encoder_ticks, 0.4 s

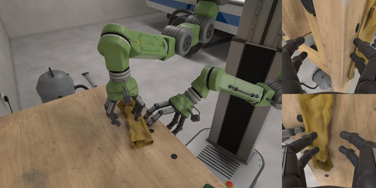R joints -4 36 43 34 119 151 150, 639 -147 926, -3 3 -100, 89 -45 -4, 45, tips 18 -31 147, 18 31 147, -18 30 147, -18 -30 146. L joints -36 -4 16 104 150 79 -14, 537 -93 846, 68 -35 -65, 57 -29 76, 100, tips 18 58 147, 18 -58 147, -18 -58 147, -18 58 146. Torso joints 645. Camera 943 247 1364, -56 -59 -58, -71 70 -3
1997,2453,2537,2431,3406,3762,3753,45,18,-31,147,18,31,147,-18,30,147,-18,-30,146,1642,2005,2226,3235,3759,2947,1888,100,18,58,147,18,-58,147,-18,-58,147,-18,58,146,645

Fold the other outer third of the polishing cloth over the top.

2051,2426,2637,2380,3426,3838,3666,45,18,-31,147,18,30,147,-18,30,146,-18,-30,147,1642,2008,2223,3235,3759,2947,1888,99,19,56,147,18,-59,147,-18,-58,147,-18,57,147,646
